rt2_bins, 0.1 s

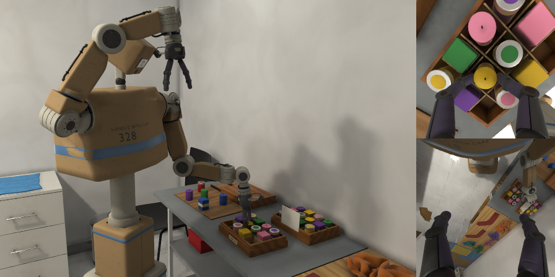R 239 57 709, 14 0 -99, 0 100 0, 126, tips 0 -74 146, 0 74 147. L 378 417 66, 14 4 -99, 21 -98 -1, 38, tips 0 27 146, 0 -28 146. Base. Camera 947 -972 781, -48 85 -21, 87 50 1

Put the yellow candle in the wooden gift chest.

0 128 128 128 128 128 128 0 128 128 128 128 128 128 128 128 128 128 128 128 166 128 130 128 128 126 128 128 128 128
